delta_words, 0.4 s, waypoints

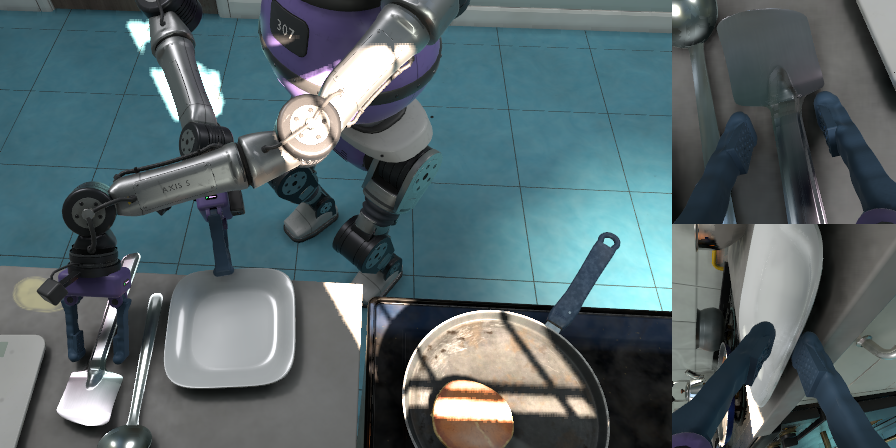R -178 802 461, 18 35 -92, -7 94 34, 16. L -347 810 329, -4 72 -69, -100 0 6, 48. Camera 829, 0 83 56, 100 0 0

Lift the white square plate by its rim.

R left 1 near 1 cw 1 close 16 L down 3 close 10
